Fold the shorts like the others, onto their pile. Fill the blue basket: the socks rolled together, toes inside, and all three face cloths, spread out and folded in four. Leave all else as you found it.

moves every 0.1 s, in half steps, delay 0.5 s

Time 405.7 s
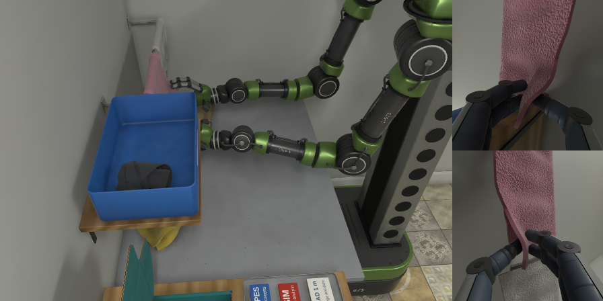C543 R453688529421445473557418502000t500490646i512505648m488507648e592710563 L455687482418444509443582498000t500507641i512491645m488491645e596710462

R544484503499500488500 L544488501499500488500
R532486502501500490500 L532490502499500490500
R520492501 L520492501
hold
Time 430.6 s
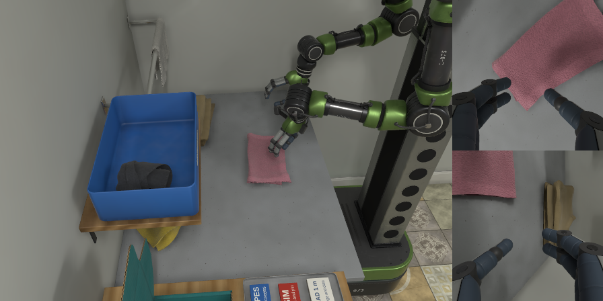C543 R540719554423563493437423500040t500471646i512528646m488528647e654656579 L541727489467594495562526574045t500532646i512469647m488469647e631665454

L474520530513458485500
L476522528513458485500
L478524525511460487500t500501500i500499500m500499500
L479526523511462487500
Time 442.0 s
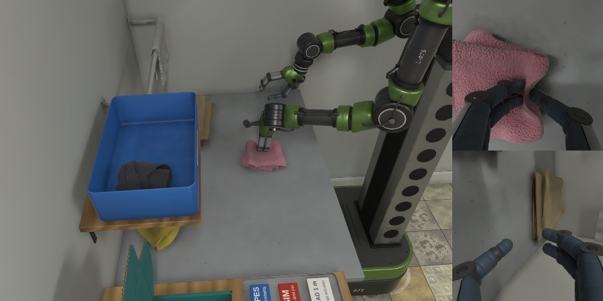C543 R537717559418558496442418498040t500471646i512528646m488528647e656656576 L528745514486598513499487599003t500509643i512490645m488489645e613666460

L500500506493502488500t500486493i500511495m500511496
L498500508491502481500t500488494i500510496m500509496
L498500508488504475500t500495498i500504499m500504499
L499500510485502477500t500506502i500496501m500496501
L501498514481502485500t500509503i500493502m500494502
L501498516478500493500t500512503i500490502m500490502
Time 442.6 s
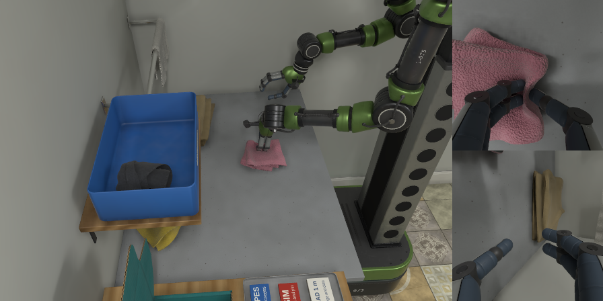C543 R537717559418558496442418498040t500471646i512528646m488528647e656656576 L528745514486598513499487599003t500509643i512489645m488489645e612665461

L503498518478500497500t500510501i500490501m500491501
L503498518480500499500t500507500i500489501m500490501
L501496518482500501500t500503500i500490501m500491501
L501496520t500502499i500491500m500492500
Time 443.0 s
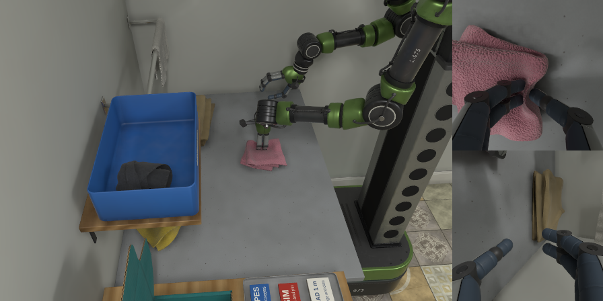C543 R537717559418558496442418498040t500471646i512528646m488528647e656656576 L528745516499600506500494600008t500512644i512488645m488487645e605665464

L499496524496500500500t500501500i500493500m500494500
L500494530504500500500t500502500i500494500
L500494532508500500500t500502500i500501500m500502500
L502496530512500501500t500499500i500505500m500505500
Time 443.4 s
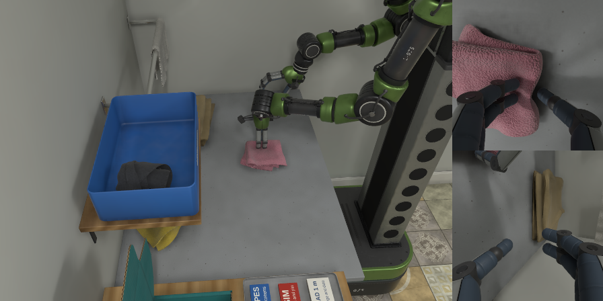C543 R537717559418558496442418498040t500471646i512528646m488528647e656656576 L528745518501600494500506600029t500524646i512478647m488477647e602664467

L501498524520500501500t500499500
L503490514522500501500t500499500i500501500m500501500
L502474500514500501500t500495499i500503499m500503499
L501458490504500500500t500496499
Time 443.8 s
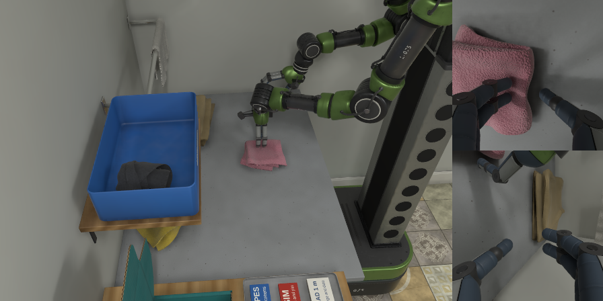C543 R537717559418558496442418498040t500471646i512528646m488528647e656656576 L528744523500600492500508600039t500525646i512469647m488470647e600663469

L501448484496500500500t500499500m500502500
L503450478t500504500i500500501m500499500
L502456466t500505501i500499501
L503462456t500505500i500498500m500497500
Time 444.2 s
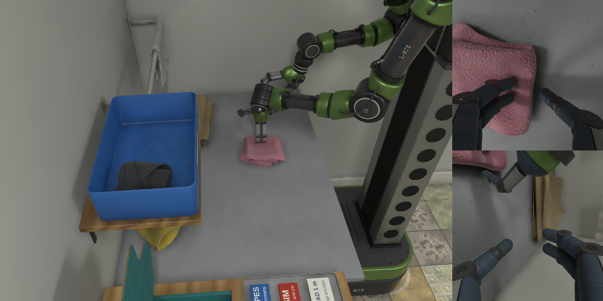C543 R537717559418558496442418498040t500471646i512528646m488528647e656656576 L528743526500600501500499600034t500525645i512473647m488474647e601664468

L501466450i500499500
L503468446t500502500i500498500m500498500
L501468446
L501468446t500502500i500498500m500498500
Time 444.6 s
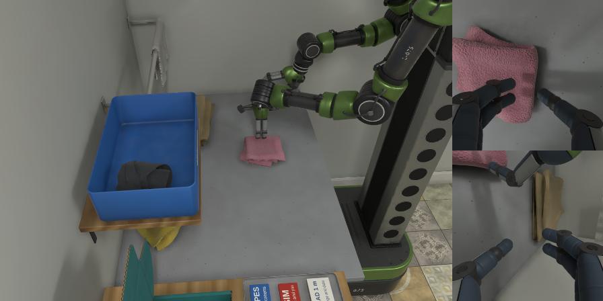C543 R537717559418558496442418498040t500471646i512528646m488528647e656656576 L528736524500600501500499600031t500524645i512475647m488476646e604664466

L503468446i500498500
L503468448t500503500i500498500m500498500
L503468448i500498500
L501474456t500501500
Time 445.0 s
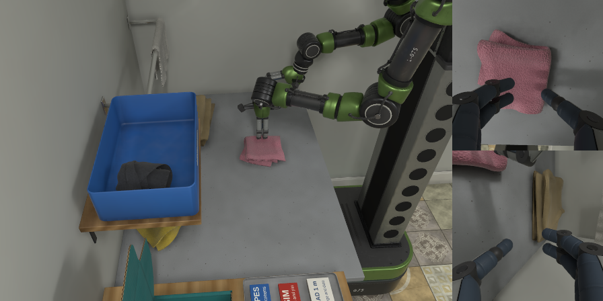C543 R537717559418558496442418498040t500471646i512528646m488528647e656656576 L528730516500600501500499600037t500528645i512474647m488473646e607665463

Lm500499500
L501492486
hold
hold
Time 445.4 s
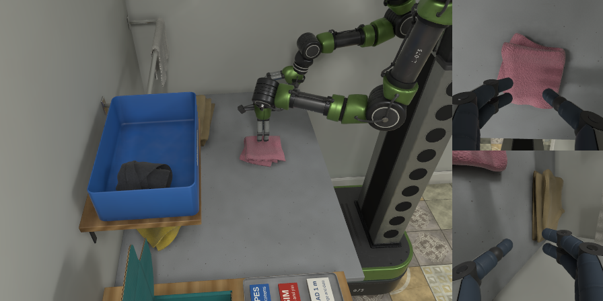C543 R537717559418558496442418498040t500471646i512528646m488528647e656656576 L528725507500600501500499600041t500530645i512471647m488472646e610665461

hold
L504500500496508502500i500501500
L506500500494518504500t500496499i500503499m500503499
L510502501492528506500t500498500i500502500m500502500
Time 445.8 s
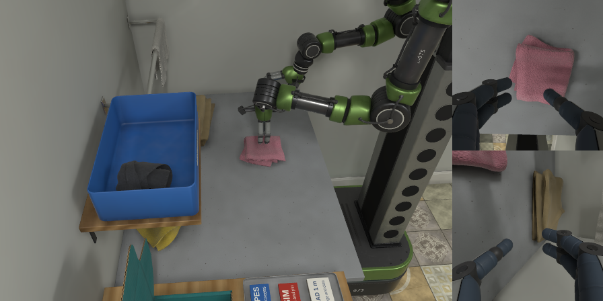C543 R537717559418558496442418498040t500471646i512528646m488528647e656656576 L528723503500600501500499600043t500531645i512470647m488471646e611665460

L512504501493534508500t500497500i500503500m500502500
L514504501493534508500t500500501i500501501
L514504499493530508500t500497500i500503500m500502500
L514504499492526506500t500500501i500501500m500501500
L514504499494524506500t500499500m500500501
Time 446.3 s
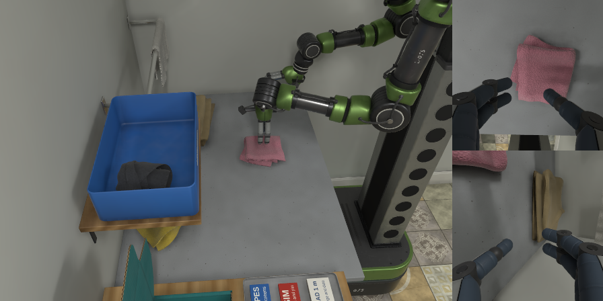C543 R537717559418558496442418498040t500471646i512528646m488528647e656656576 L529723503499600499505502600040t500529645i512472646m488472646e611665460

L514506499494524506500t500501500
L514506497494524506500t500499500m500501500
L516506499492526506500
L516504499492526506500t500499500i500501500
